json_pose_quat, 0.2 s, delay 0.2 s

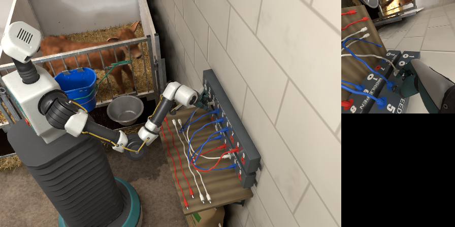R 591 -402 251, 51 -41 -76, 48 86 -15, 11, tips 14 28 125, 15 66 125, 6 43 75, -10 41 65, -21 39 58. Base. Camera -161 -1123 1350, 40 54 -74, 76 -64 -5
{"arm": {"position": [0.591, -0.402, 0.251], "rotation": [0.312, 0.210, 0.913, -0.154], "gripper": 0.011, "thumb": [0.014, 0.028, 0.125], "index": [0.015, 0.066, 0.125], "middle": [0.006, 0.043, 0.075], "ring": [-0.010, 0.041, 0.065], "little": [-0.021, 0.039, 0.058]}, "base": [0.000, 0.000, 0.000]}

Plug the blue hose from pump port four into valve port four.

{"arm": {"position": [0.588, -0.384, 0.275], "rotation": [0.252, 0.344, 0.895, -0.135], "thumb": [0.014, 0.029, 0.125], "index": [0.014, 0.066, 0.125], "ring": [-0.010, 0.040, 0.066], "little": [-0.021, 0.039, 0.059]}}
